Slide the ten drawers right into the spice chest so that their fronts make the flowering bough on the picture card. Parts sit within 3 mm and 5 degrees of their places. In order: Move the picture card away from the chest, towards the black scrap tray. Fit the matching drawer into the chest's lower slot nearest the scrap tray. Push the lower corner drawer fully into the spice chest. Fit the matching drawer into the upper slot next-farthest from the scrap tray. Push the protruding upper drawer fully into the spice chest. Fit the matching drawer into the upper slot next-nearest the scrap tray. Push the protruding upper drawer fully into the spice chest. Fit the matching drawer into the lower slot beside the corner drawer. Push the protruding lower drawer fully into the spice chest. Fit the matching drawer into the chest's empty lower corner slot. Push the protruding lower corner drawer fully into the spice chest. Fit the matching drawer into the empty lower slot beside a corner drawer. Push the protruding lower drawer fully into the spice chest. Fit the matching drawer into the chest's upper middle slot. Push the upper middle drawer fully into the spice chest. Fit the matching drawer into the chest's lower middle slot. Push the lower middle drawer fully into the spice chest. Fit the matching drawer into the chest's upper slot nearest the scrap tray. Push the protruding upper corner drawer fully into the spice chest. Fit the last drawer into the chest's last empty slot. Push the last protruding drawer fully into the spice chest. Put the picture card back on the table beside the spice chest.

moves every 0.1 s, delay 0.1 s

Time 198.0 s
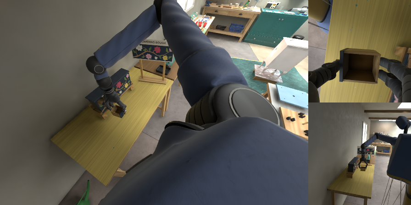C553 R428668356504600492407506536080t500448676i515550678m485550678e508533410

R499552499500507501500e499547502
R499543499501503501500
R499532499501501501500
R499522499
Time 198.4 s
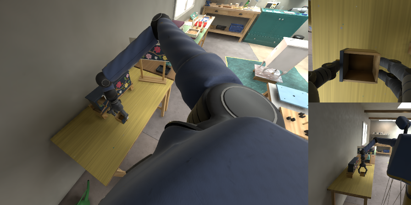C553 R427691355503600492411506546080t500448676i515550678m485550678e505551411

R500512499
hold
R500499499
hold
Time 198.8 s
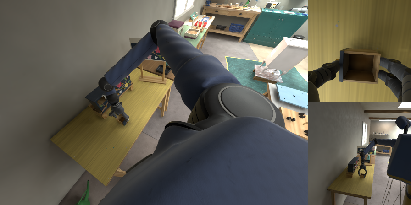C553 R427698355502600492411505546080t500448676i515550678m485550678e505556410

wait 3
R499499499
hold
hold
R500503499
